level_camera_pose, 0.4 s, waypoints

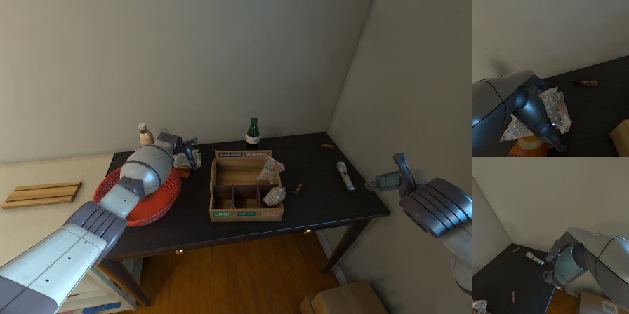R 417 481 421, -23 75 62, 94 0 34, 22, tips 21 36 153, 30 79 154, 6 79 154. L -226 756 827, 27 96 8, 29 -1 -96, 119, tips 22 13 152, 30 -130 154, 5 -130 155. Base. Head 8 42. Camera 1533, 0 67 74, 100 0 0
R604620355477575562594500534022t500500500i500500500m500500500 L444689457527596508529499404119t500500500i500500500m500500500 B500500500 E500500

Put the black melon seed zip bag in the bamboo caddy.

R604620355477575562594500534023i500501501m500501501 L444690457527596508529500404119
